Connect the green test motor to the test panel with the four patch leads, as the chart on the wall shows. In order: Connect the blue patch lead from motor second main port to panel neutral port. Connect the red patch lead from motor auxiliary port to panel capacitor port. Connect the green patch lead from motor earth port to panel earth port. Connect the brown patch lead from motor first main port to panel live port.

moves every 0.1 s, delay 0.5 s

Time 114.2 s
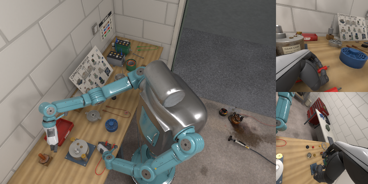C552 R394747352479598494528500404015t517526606i517568608m506543574e445724418 L451830389523571567595500468000t519463605i518441607m507455567e523768324

R520519506504489492500 L503492450487503504500t503480486i505520485
R528525509504487490500 L503500449487504505500t503478484i505521483
R533529511505486490500e501517511 L502504449487504505500t503480486i505520485
R536533513505486490500e499519517 L502507452487504505500t502483489i504517488m500499499
R537535513505487491500e499519521 L502508458487504505500t502487492i503514491m500499498
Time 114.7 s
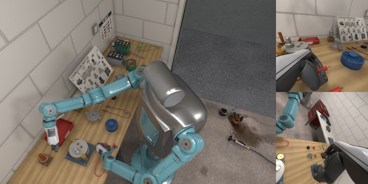C552 R397749353484599495534500406015t517526606i517568608m506543574e445724418 L451817374521580557594500466000t518463606i518441608m507455563e525761305

R537535513506488491500e503521516 L502507467489503505500t501491495i502510493
R538535513506489492500e505523512 L501504478491502504500m500500499
R538536512506489492500 L501502488493502503500m500500501
R537537513506489493500
R536537512506489493500
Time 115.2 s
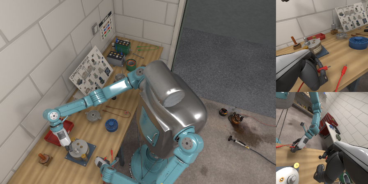C552 R414765359501600501556500417015t517526606i517568608m506543574e445733424 L452820348515592535591500459000t518463606i518441608m507455562e530755293

R536537512506489493500 L500500500
R535538511507489494500
R534538511507489494500
R533540511508488494500e509510497
R532542510509487494500e504503493
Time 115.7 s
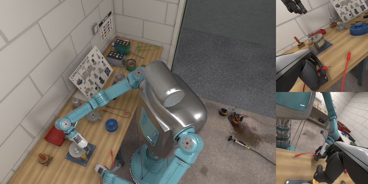C552 R433782365512598513570501429015t517526606i517568608m506543574e450746429 L453821341512596525590500457000t518463606i518441607m507454562e531754291

R528541509509487494500e503499486
R522539507508488495500e509501478
R514534505506491497500e513502475
R509528503504494498500e513502478
R504519501
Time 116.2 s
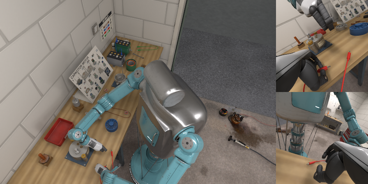C552 R451803372518594529584500445015t517526606i517568608m506543574e455753427 L453821341512596525590500457000t518463606i518441607m507454562e531754291

R501509500
R500502500
hold
hold
R503502493497495501500
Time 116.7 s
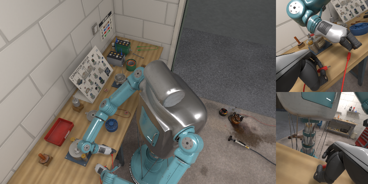C552 R460821375519588543592499460015t517526606i517568608m506543574e461754416 L453821341512596525590500457000t518463606i518441607m507454562e531754291

R505505487493489503500
R506509485492487503500
R506512487492489503500
R504514492495493502500
R502515496497496501500t500503500i500497500
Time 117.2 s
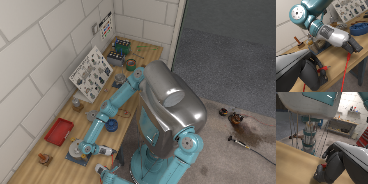C552 R461822374517589542593499462015t517526606i517568608m506543574e461754415 L453821341512596525590500457000t518463606i518441607m507454562e531754291

R500512498i500498499e507494484
R500509499t501510496i502490496m500500498e506493486
R499505500t500502500i500497500m500500501e504496491
Rt500506498i501493498m500500499e501499497
Rt500507498i501493498m500500497
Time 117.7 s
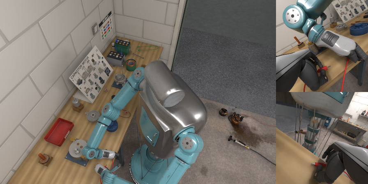C552 R463828368508594534598500478015t517526606i517568608m506543574e466754408 L453821341512596525590500457000t518463606i518441607m507454562e531754291

Rt501510496i502490495
Rt502516492i503485492m500500497 Li502511493
R501500500t502516492i503486492m500500497 L499499498t502491496
R500494500t501512494i502489494m500500497 L498492491500498500500
R498486500t500511495i502489495m500500497 L496483483499497500500
